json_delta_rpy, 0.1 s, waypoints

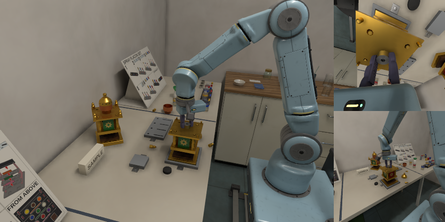R 461 1 155, -2 -1 -100, 83 56 -2, 25. Base. Camera 347 725 590, 22 -86 -46, -96 -26 3

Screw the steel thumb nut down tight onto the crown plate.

{"arm": {"position": {"x": 0.5, "y": -7.7, "z": -1.0}, "rotation": {"roll": 0.0, "pitch": 0.0, "yaw": -40.5}, "grip": 0.22}, "base": {"forward": 0.0, "left": 0.2, "turn_left": 0.0}}
